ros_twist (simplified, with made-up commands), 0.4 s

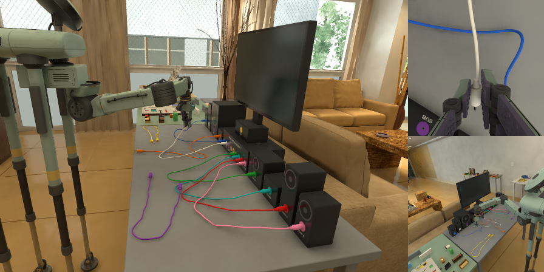R 715 230 90, 13 14 -98, -72 70 0, 13. Base. Camera 472 -1157 487, 23 92 -32, 97 -23 4

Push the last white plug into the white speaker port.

twist: {linear: {x: 0.098, y: 0.218, z: -0.007}, angular: {x: 0.01, y: 0.01, z: -1.17}}
gripper: {position: 0.000}
cmd_vel: {linear: {x: 0.000, y: 0.000}, angular: {z: 0.000}}
